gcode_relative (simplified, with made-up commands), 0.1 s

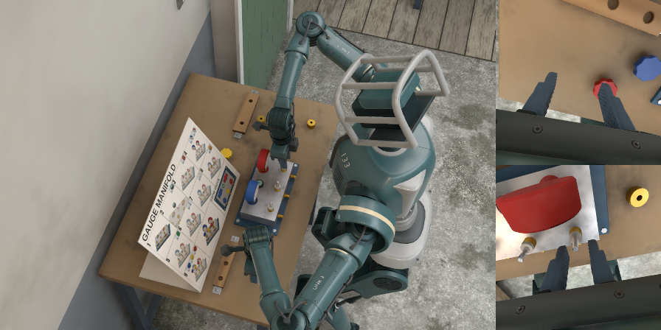R 310 -76 100, -12 0 -99, 1 -100 0, 27. L 295 285 62, 0 0 -100, 8 -100 0, 56. Base. Camera 80 984 1784, 17 -51 -85, -95 -30 -1

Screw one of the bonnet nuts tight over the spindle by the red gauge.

T1 G91 G1 X-2.0 Y-13.3 Z7.2 A0.2 B-0.4 C0.9 S43.6
